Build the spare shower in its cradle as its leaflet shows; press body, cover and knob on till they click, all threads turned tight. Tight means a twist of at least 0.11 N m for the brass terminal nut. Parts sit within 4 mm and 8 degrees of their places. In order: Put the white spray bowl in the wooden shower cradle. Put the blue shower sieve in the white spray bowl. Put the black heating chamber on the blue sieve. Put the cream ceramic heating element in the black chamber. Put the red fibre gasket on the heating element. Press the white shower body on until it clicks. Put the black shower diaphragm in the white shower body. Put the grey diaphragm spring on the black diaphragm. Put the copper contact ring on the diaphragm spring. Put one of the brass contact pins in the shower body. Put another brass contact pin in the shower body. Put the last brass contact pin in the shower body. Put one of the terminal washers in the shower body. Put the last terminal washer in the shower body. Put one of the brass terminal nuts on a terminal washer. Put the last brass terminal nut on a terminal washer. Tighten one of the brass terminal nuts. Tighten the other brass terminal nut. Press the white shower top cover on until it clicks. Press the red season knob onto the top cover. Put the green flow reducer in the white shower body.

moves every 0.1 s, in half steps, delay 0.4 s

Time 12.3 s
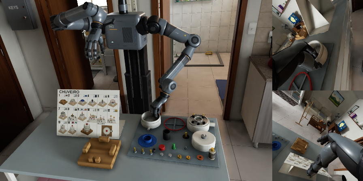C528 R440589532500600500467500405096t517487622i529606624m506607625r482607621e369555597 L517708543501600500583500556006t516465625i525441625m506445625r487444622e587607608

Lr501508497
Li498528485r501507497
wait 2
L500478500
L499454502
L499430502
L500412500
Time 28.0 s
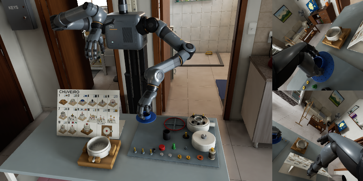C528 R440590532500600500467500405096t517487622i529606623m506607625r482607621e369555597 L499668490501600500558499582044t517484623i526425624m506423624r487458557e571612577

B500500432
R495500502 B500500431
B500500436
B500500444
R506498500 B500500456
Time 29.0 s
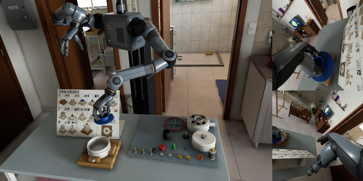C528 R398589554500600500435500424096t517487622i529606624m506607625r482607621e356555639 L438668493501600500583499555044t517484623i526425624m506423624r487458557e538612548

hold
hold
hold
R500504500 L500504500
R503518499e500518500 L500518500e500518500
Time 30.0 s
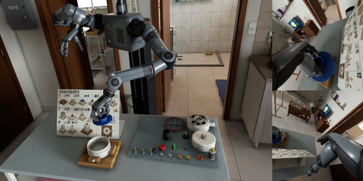C528 R398593554500600501435500424096t517487622i529606623m506607625r482607621e356556640 L437671493501600500584499555044t517484623i526425624m506423624r487458557e536613547

R502520501e502530501 L502520501t503480496r500499500e503530497
R502506501
hold
hold
L499502502
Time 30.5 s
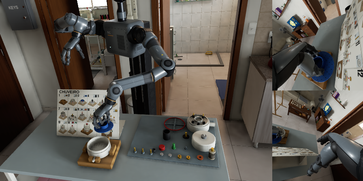C528 R398604554500600501435500424096t517487622i529606623m506607625r482607621e356568641 L437683493501600500584499555044t517484623i526425624m506423624r487458557e536625548

hold
L498500490500498500500
L494496474500496500500
L488492450500494500500t501479496
L483488430501490498500
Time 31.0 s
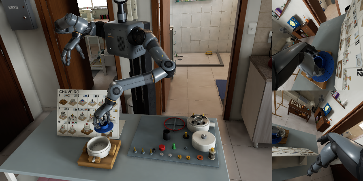C528 R398605554500600501435500424096t517487622i529606623m506607625r482607621e356570641 L437683493501600500584499555044t518484623i526425624m506424624r486457557e536627547

L481490421501488498500
L479494415500488500500
L483506430500490500500
L490526457498494499500
L496536479
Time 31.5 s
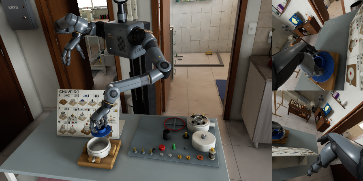C528 R398605554500600501435500424096t517487622i529606623m506607625r482607621e356570640 L434682481502600501580498560044t518484623i526425624m506423624r486457557e530627544

L499530493
L500520500
L502514501t500480496
hold
hold
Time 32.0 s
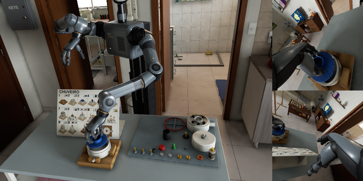C528 R398605554500600501435500424096t517487622i529606623m506607625r482607621e356570641 L431687467503600501577497564044t518484623i526425624m506423624r486457557e516628540

hold
hold
L501502503
L503506503
L503510503
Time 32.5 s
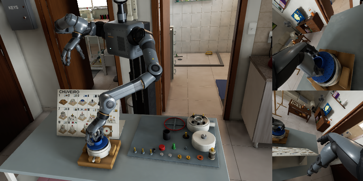C528 R398605554500600501435500424096t517487622i529606623m506607625r482607621e356570641 L431689467502600500577498564044t516484623i526425624m506423624r486457557e516629540

L503510503
L501510503
L499510502
L500510500
L500512500
L500512500
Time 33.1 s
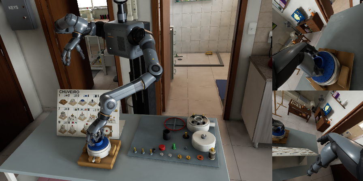C528 R398605554500600501435500424096t517487622i529606623m506607625r482607621e356570641 L432691468502600500577498564044t516484623i526425624m506423624r486457557e516629541

L500510500t502479497
L500510500
L500510500
L500510500
L500510500
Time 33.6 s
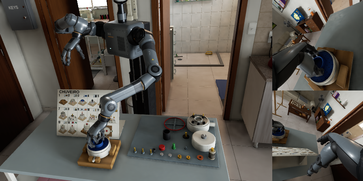C528 R398605554500600501435500424096t517487622i529606623m506607625r482607621e356570641 L432694468502600501577498564044t516484623i526425624m506423624r486457557e515631542

L499512502
L499512502
L502510501
L502510501
L500512500
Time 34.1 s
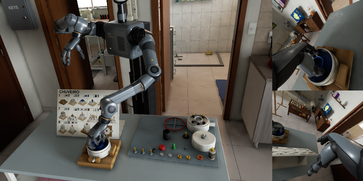C528 R398605554500600501435500424096t517487622i529606623m506607625r482607621e356570641 L432697468502600500577498564044t516485624i526425624m506423624r486457557e514631542

L500512500
L500510500
L500510500t503479496
L500512500
L500512500
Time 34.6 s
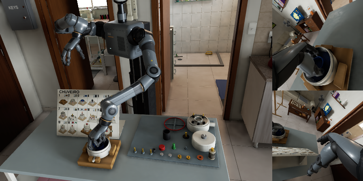C528 R398605554500600501435500424096t517487622i529606623m506607625r482607621e356570641 L432701468503600500577498564044t516485624i526425624m506423624r486457557e513632543

L500510500
L500500500500500500500
hold
hold
hold
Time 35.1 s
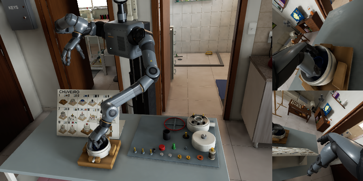C528 R398604554500600500435500424096t517487622i529606623m506607625r482607621e356570641 L432703468502600500577499564044t517484624i526425624m506423625r486457557e512633543

hold
hold
Lt501485498i500507499m500508498
Lt500496500i500502500m500502500
Lt500501500i500499500m500499500
L502500501501498498500t500501500i500499500m500499500
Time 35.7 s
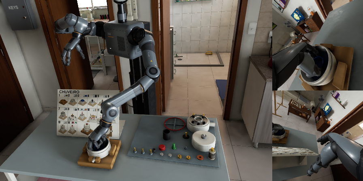C528 R398605554500600501435500424096t517487622i529606623m506607625r482607621e356570641 L432703468502600499577499564044t517484624i526425624m506423625r486457557e512633543

Lt500502500i500499500m500498500
Lt500502500i500499500m500498500
Li500499500
Lm500499499
Lm500499499
Lm500499499
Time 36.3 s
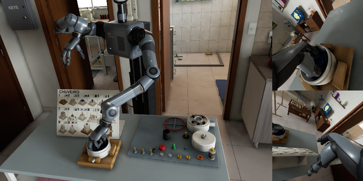C528 R398605554500600501435500424096t517487622i529606623m506607625r482607621e356570641 L432703468502600500576499565048t517486624i526422625m506421625r486457557e512633543

L498500499
hold
hold
L500478500
L502454501t500502500i500498500m500496500
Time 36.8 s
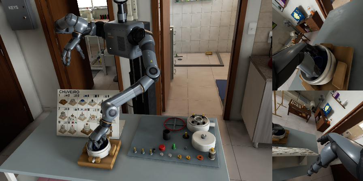C528 R398605554500600501435500424096t517487622i529606623m506607625r482607621e356570641 L432703468502600500576498565051t517488624i526421625m506420624r486457557e512633543

L510432502
L527422509502498501500i500498500m500499501r500502504
L560440518502488501500r500501505
L590472524500478500500t500499500i500499500m500501500r500501505
L605492528500474500500r500501505
